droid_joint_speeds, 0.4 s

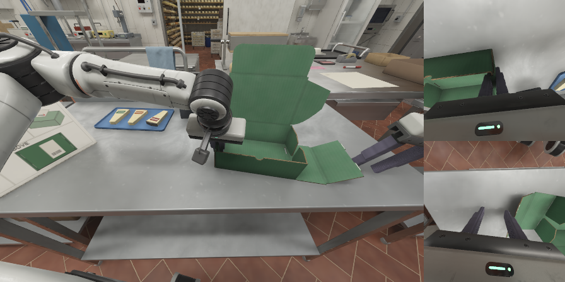R joints 98 67 -86 92 -80 88 -157, 504 -362 850, 16 19 -97, -7 98 18, 58. L joints 108 27 -97 115 77 -84 91, 480 68 849, 46 1 -89, -3 100 0, 9. Torso joints 194. Base. Head 13 41. Camera 151 18 1171, 73 16 -66, 22 -98 0

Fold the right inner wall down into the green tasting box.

[-0.14, -0.03, 0.12, 0.02, 0.34, -0.18, 0.07, 0.55, 0.00, 0.00, 0.00, 0.00, 0.00, 0.00, 0.00, 1.00, -0.001, 0.000, 0.000, 0.000, 0.00, 0.00]
